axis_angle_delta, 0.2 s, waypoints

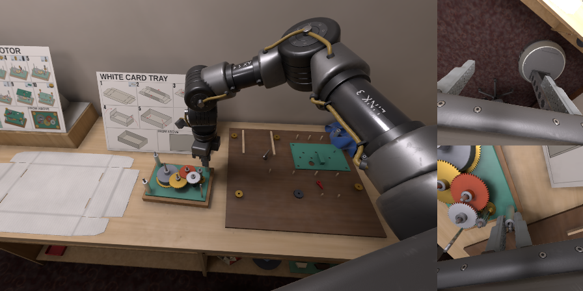R 551 -109 92, 0 0 -100, 85 -52 0, 15. L 295 459 311, 0 0 -100, 0 -100 0, 110. Base. Head -17 48. Camera 125 -22 652, 64 -19 -75, -29 -96 0

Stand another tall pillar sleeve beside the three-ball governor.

right position: 0.0 0.0 0.0; rotation: -0.29 -0.09 0.95 0.7; gripper: 2.9
left position: 0.0 0.0 0.0
base: 0.0 0.0 0.0
head: -0.8 0.2
